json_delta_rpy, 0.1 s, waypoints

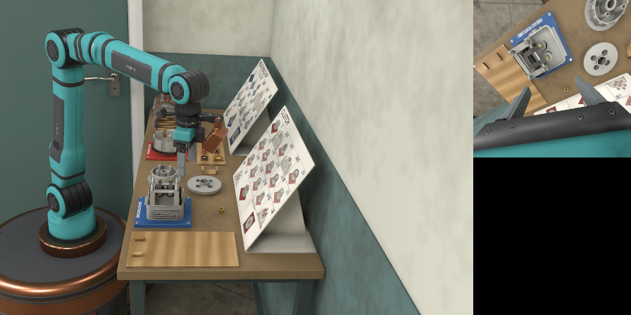R 439 -502 157, -1 0 -100, 41 91 0, 87. Camera 265 -1710 776, 23 87 -44, 97 -22 7

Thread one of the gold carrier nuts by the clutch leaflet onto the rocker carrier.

{"arm": {"position": {"x": 27.3, "y": -2.9, "z": -0.9}, "rotation": {"roll": 0.2, "pitch": -0.6, "yaw": 33.1}}}
